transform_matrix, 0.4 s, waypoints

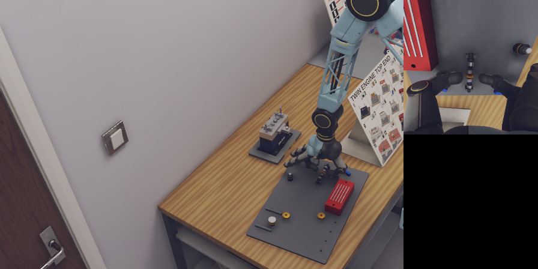R 555 13 27, 6 1 -100, 98 19 6, 32, tips 0 -28 158, 30 125 157, 0 27 160, -30 125 157. Camera -174 1180 1424, 58 -50 -65, -73 -66 -14
matrix: -0.194 0.979 0.056 0.555 0.981 0.193 0.012 0.013 0.001 0.058 -0.998 0.027; gripper: 0.032; thumb: 0.000 -0.028 0.158; index: 0.030 0.125 0.157; middle: 0.000 0.027 0.160; ring: -0.030 0.125 0.157

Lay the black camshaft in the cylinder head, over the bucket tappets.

matrix: -0.194 0.979 0.058 0.555 0.981 0.193 0.012 0.013 0.001 0.059 -0.998 0.014; gripper: 0.020; thumb: 0.000 -0.025 0.158; index: 0.030 0.124 0.157; middle: 0.000 0.019 0.160
